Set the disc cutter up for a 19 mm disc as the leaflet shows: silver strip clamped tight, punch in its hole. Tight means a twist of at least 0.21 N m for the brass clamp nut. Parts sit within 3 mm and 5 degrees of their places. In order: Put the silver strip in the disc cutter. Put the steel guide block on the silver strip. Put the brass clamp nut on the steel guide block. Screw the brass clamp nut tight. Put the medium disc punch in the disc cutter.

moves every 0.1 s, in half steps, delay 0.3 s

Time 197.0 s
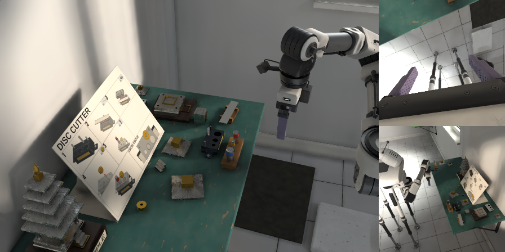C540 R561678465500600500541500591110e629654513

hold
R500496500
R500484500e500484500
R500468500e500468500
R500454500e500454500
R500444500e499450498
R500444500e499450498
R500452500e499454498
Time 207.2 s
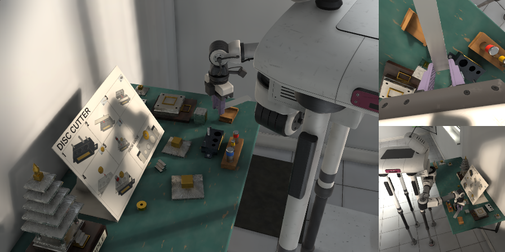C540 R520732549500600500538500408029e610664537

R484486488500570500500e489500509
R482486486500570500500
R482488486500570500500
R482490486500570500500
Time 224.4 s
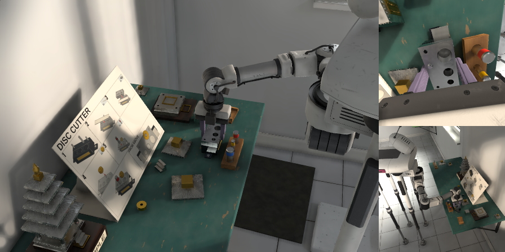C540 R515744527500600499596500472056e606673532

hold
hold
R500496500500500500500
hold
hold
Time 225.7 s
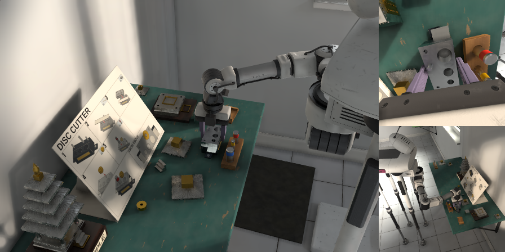C540 R515746527500600498596499472067e605674532

hold
R500482500
R499460498500498500500
R491436489501494502500
R479426476500486500483
R459426451500470500500
R440436428500454500500
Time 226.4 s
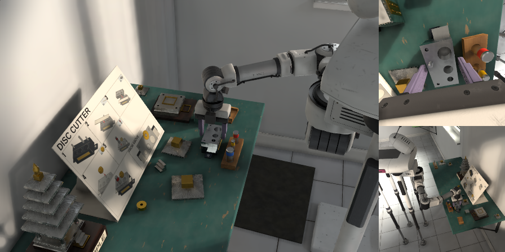C540 R515742527500600498596499473067e605672532

R425454411500444500500
R419472404500438500500
R417488400500436500500e388500505
R416496398500436500500e381506498
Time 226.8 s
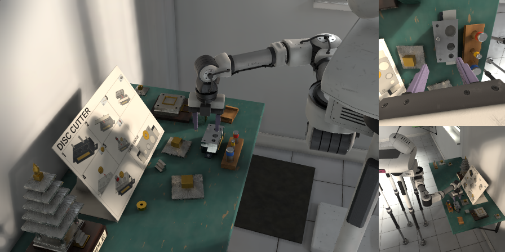C540 R506726516500600499600500496050e593663535

R415500399500438500500e376508489
R416500401501438502500
R416500401501436502500
R417504400500436500500
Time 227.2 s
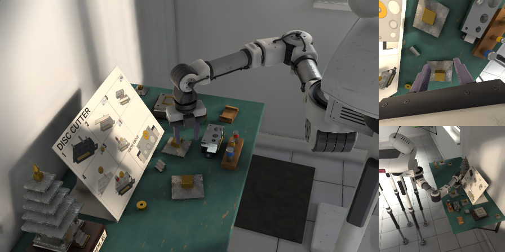C540 R492724498500600499594500535050e575663535

R419516401500438500500
R421532407498442501500
R430554417500448503500
R444568432500458503500
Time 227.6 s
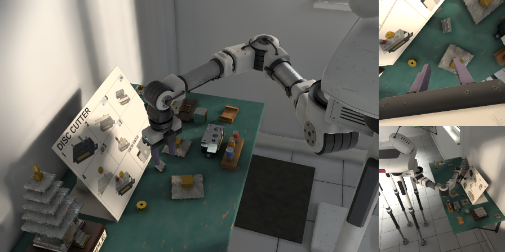C540 R476724478501600500570499572050e550663530

R465570457501472502500
R481556482500486500500
R493534495
hold
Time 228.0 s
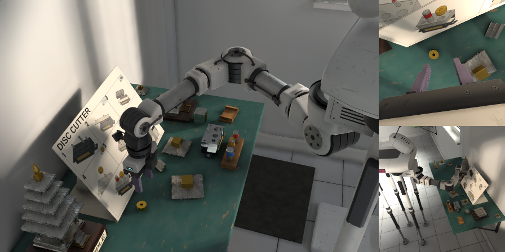C540 R461736460500600500537500593050e529669518

hold
hold
R502516499500494500492
R503532495500490500500
